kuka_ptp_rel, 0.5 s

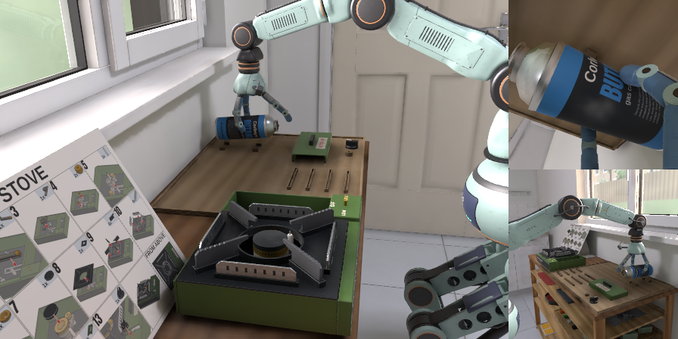R joints 11 47 51 2 72 -12, 628 -120 88, 0 0 -100, 100 1 0, 114, tips 0 -112 126, 38 15 148, -38 15 148. Torso joints 167. Base. Camera 292 1243 497, 22 -90 -37, -97 -22 -3

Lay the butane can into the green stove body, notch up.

PTP_REL {A1 -7.41, A2 -10.71, A3 8.92, A4 -1.53, A5 3.64, A6 8.27}
GRIP(98.5)
